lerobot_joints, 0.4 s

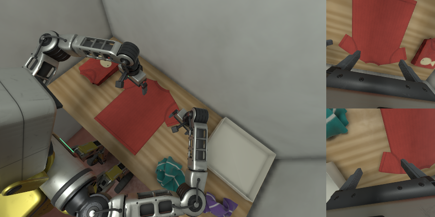R joints 80 49 -74 86 -85 94 -139, 487 -244 921, -6 20 -98, 7 98 19, 110. L joints 105 15 -87 80 -77 99 -114, 466 29 1036, 0 0 -100, 0 100 0, 110. Torso joints 364. Base. Camera 258 -257 1653, 31 17 -94, 64 -76 8
{"right_j1.pos": 80.4, "right_j2.pos": 49.3, "right_j3.pos": -74.4, "right_j4.pos": 86.1, "right_j5.pos": -85.3, "right_j6.pos": 94.1, "right_j7.pos": -139.4, "right_grip.pos": 100, "left_j1.pos": 105.0, "left_j2.pos": 15.0, "left_j3.pos": -86.9, "left_j4.pos": 79.6, "left_j5.pos": -76.9, "left_j6.pos": 99.3, "left_j7.pos": -113.9, "left_grip.pos": 100, "t1.pos": 363.8, "forward.pos": 0.0, "left.pos": 0.0, "turn_left.pos": 0.0}

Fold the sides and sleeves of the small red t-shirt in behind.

{"right_j1.pos": 89.9, "right_j2.pos": 42.9, "right_j3.pos": -85.6, "right_j4.pos": 83.0, "right_j5.pos": -87.9, "right_j6.pos": 93.3, "right_j7.pos": -139.1, "right_grip.pos": 100, "left_j1.pos": 104.9, "left_j2.pos": 15.0, "left_j3.pos": -87.0, "left_j4.pos": 79.6, "left_j5.pos": -77.0, "left_j6.pos": 99.2, "left_j7.pos": -113.9, "left_grip.pos": 100, "t1.pos": 364.5, "forward.pos": -0.3, "left.pos": 0.0, "turn_left.pos": 0.0}
